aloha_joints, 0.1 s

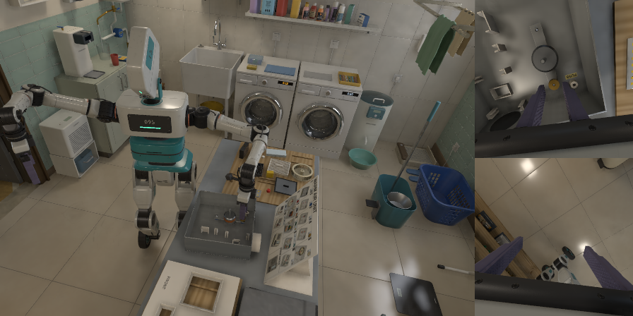R joints 141 59 -127 86 -67 101 -104, 450 -409 270, 0 0 -100, -82 -58 0, 128. L joints 77 74 -75 91 -94 92 -89, 444 469 66, 0 0 -100, -96 26 0, 36. Torso joints 361. Base. Camera 1364 372 1105, -79 4 -61, 0 100 7
[1.337, 1.297, -1.316, 1.595, -1.636, 1.604, -1.549, 0.28, 2.465, 1.021, -2.215, 1.499, -1.162, 1.757, -1.819, 1.00, 0.361, 0.000, 0.000, 0.000]

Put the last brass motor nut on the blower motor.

[1.419, 1.316, -1.296, 1.614, -1.606, 1.703, -1.540, 0.28, 2.466, 1.021, -2.214, 1.498, -1.161, 1.759, -1.819, 1.00, 0.360, 0.000, 0.000, 0.000]
